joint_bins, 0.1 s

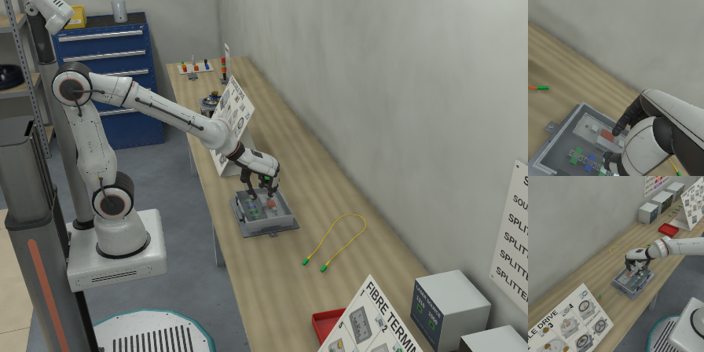R joints 4 -13 136 5 22 -14, 526 10 84, 3 6 -100, 100 -5 3, 21, tips 21 37 176, 22 93 178, 10 64 93, -14 60 83, -31 58 74. Torso joints 404. Base. Camera 189 -1406 952, 21 85 -48, 97 -25 -4

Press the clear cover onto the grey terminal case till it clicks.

138 124 125 135 139 109 75 128 125 128 128 131 128 128 127 131 128 127 130 128 128 128 128 128 128 128
